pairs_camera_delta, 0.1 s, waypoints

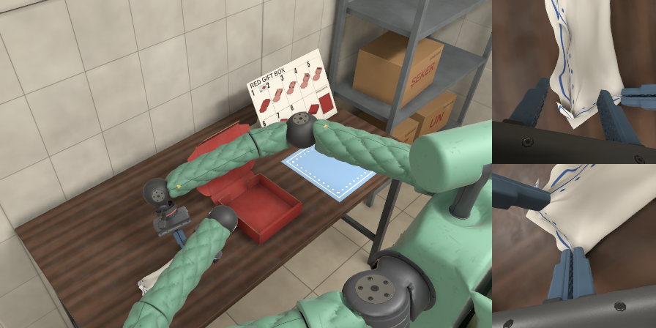R -202 267 1475, 36 87 35, -91 41 -8, 2. L -157 302 1391, -44 68 59, -35 -73 58, 58. Base. Camera 1214, 0 -74 -68

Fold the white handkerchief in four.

R: position x=+1 y=+0 z=+0 grip=+3 | L: position x=+16 y=-5 z=+17 rotation rx=-4.5 ry=+0.2 rz=+2.1 | base forward=+0 left=+0 turn_left=+0.0
